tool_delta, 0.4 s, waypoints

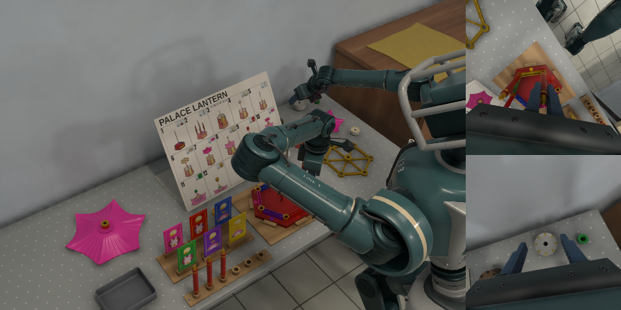R 268 1134 1532, -29 81 51, 88 1 48, 66. L 238 1037 1017, 0 100 0, -27 0 -96, 13. Base. Camera 1175, 1 68 73, 100 -2 0

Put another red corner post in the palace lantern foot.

R500500500 L499501513500500500487
